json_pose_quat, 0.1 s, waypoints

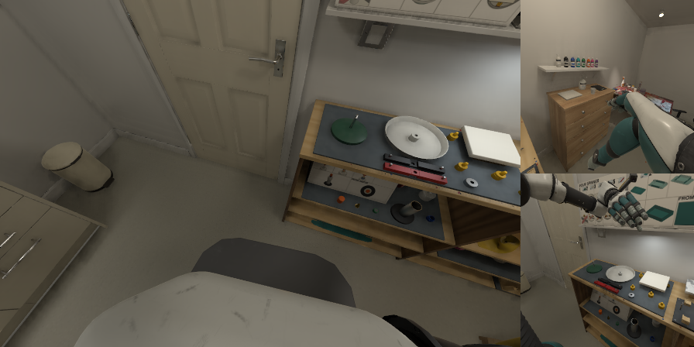R 399 -660 432, -14 -64 -75, -88 -26 39, 96, tips 15 -12 123, 21 106 124, 4 106 125, -13 107 122, -28 104 102. Base. Head 12 56. Camera 77 15 571, 52 12 -85, 21 -98 -1
{"arm": {"position": [0.399, -0.660, 0.432], "rotation": [0.329, 0.785, -0.509, 0.125], "gripper": 0.096, "thumb": [0.015, -0.012, 0.123], "index": [0.021, 0.106, 0.124], "middle": [0.004, 0.106, 0.125], "ring": [-0.013, 0.107, 0.122], "little": [-0.028, 0.104, 0.102]}, "base": [0.000, 0.000, 0.000], "head": [0.210, 0.977]}

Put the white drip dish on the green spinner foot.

{"arm": {"position": [0.397, -0.662, 0.431], "rotation": [0.328, 0.786, -0.509, 0.125]}, "base": [-0.008, 0.009, 0.021]}
